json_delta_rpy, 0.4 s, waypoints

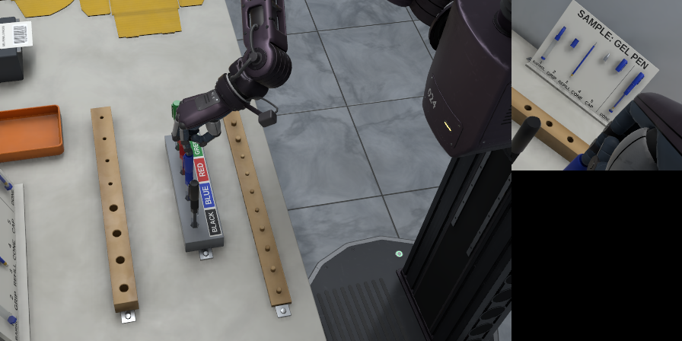R 513 -100 171, 21 9 -97, 98 -5 21, 0, tips 17 37 67, 15 40 104, 5 36 62, -9 34 55, -19 32 50. Base. Camera 670 664 1146, -21 -57 -80, -96 27 6

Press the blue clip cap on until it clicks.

{"arm": {"position": {"x": -1.8, "y": -0.8, "z": -16.6}, "rotation": {"roll": -0.1, "pitch": 0.4, "yaw": -0.1}, "thumb": {"thumb_x": 0.1, "thumb_y": -0.6, "thumb_z": -0.3}, "index": {"index_x": -1.1, "index_y": 3.4, "index_z": 1.2}, "middle": {"middle_x": 0.0, "middle_y": 0.0, "middle_z": -0.1}, "ring": {"ring_x": 0.0, "ring_y": 0.0, "ring_z": -0.1}, "little": {"little_x": 0.1, "little_y": 0.5, "little_z": 0.2}}, "base": {"forward": 0.0, "left": 0.1, "turn_left": 0.0}}
